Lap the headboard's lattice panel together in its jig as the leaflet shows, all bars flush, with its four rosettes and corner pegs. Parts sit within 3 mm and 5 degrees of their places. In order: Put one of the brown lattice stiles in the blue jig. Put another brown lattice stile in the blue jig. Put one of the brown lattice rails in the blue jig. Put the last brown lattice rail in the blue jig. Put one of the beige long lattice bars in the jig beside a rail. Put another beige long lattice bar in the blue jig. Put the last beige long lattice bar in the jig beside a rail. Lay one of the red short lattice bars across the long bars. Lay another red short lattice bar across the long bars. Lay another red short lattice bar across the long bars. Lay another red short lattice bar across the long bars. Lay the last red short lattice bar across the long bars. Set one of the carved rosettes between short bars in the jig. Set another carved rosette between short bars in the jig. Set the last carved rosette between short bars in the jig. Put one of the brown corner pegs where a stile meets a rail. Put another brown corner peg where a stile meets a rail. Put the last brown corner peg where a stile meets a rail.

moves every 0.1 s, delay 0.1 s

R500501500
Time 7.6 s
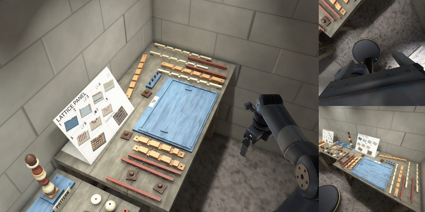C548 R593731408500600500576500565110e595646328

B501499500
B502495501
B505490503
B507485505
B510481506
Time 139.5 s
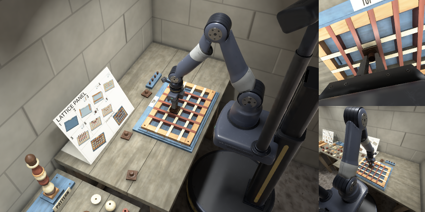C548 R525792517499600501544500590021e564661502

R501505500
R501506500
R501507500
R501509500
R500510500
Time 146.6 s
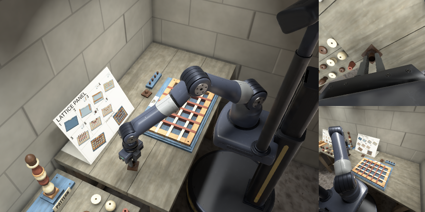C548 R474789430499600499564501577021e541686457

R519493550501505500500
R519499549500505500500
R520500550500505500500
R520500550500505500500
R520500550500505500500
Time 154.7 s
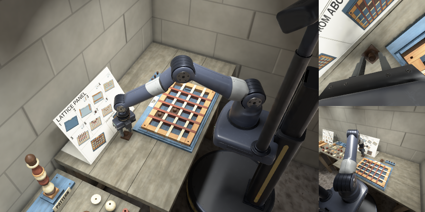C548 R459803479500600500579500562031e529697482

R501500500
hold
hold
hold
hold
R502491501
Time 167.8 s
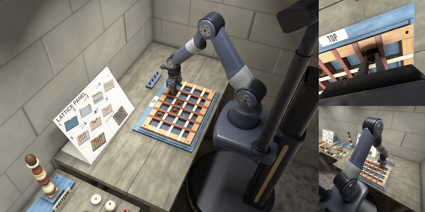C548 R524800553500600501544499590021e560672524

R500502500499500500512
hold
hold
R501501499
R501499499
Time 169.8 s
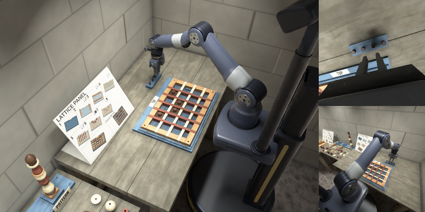C548 R498794590500600500544500590026e551696540

R497512506
R500507501
hold
hold
hold
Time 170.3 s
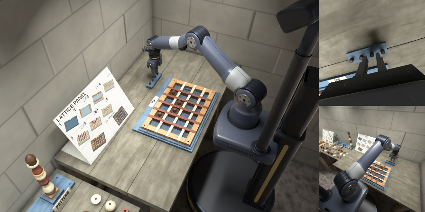C548 R496797592500600501544500590026e550699541

hold
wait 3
R500506500
R500512500
R501513500
R501510499
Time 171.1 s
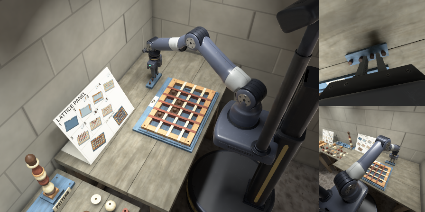C548 R496801592500600501544500590026e550700542

R501506499
R501504499
R501502500
hold
R500500500500500500474
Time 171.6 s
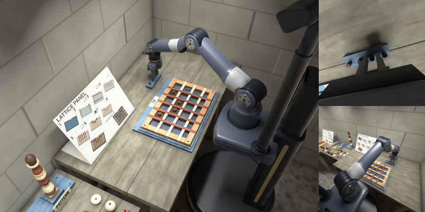C548 R496803592500600501544500590026e549702542

hold
hold
hold
hold
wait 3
R502500499
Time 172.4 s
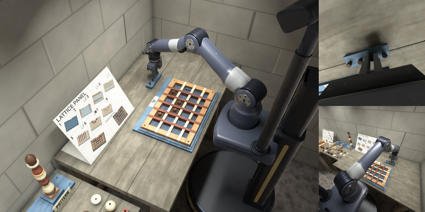C548 R496803592500600501544500590013e549702542

hold
hold
hold
hold
hold
R500492500
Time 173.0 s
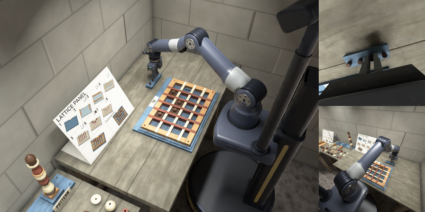C548 R496803592500600501544500590013e549702542

R501481499
R507470497
R514467494
R527474490
R538486485
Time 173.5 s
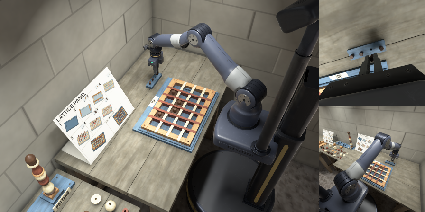C548 R499791591500600501544499590013e553693540

R545495481
R547500481500500500500
R541505483500499501500
R532509487
R519512492
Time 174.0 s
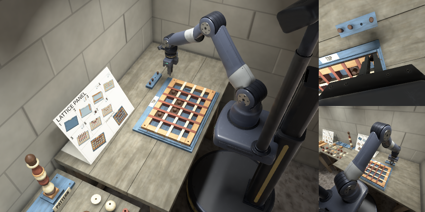C548 R521788582498600501544500590013e565676535

R508512497
R503508499
R501503499
hold
hold
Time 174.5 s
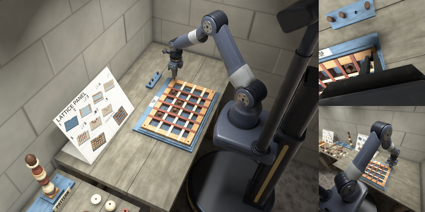C548 R526793580499600501544500590013e567675535

hold
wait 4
R500502500
R500504501
R500505501
R500505500
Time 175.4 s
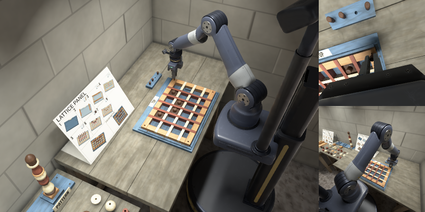C548 R526794581499600501544500590013e566676535

R501505499
R501506499
R501507499
R501507500
R501507500
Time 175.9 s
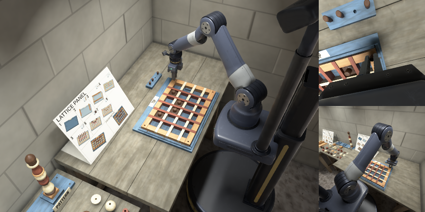C548 R526797580499600501544500590013e565677537

R500508500
R500507499
R501505499
hold
hold
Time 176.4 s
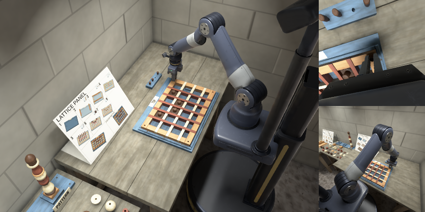C548 R526800580499600501544500590013e564679538

hold
R500500500500500500511
hold
R501501499
hold
R501497500
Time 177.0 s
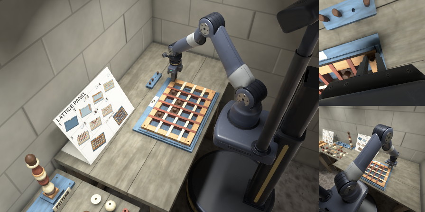C548 R526800580499600501544500590024e564679538

R500490500
R498485502
R493483505
R484487512
R473494521
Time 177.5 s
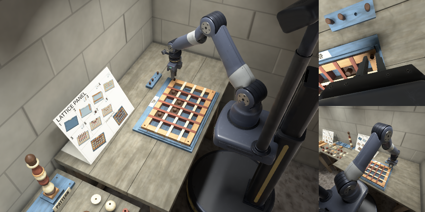C548 R524794582499600501544500590024e565677536

R465500528500501499509
R461502530
R462504529
R470507523
R479510516
